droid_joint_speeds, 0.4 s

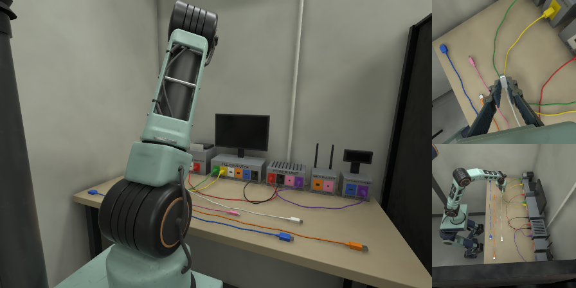R joints 3 24 36 104 1 42 -45, 473 300 83, 9 34 -94, 96 -28 0, 17. Torso joints 264. Base. Camera -218 -215 363, 91 37 -19, 38 -92 2

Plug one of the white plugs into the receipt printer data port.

[-0.46, 0.03, -0.48, -0.23, -0.22, -0.08, 1.14, 1.00, 0.000, 0.000, 0.000, 0.000]
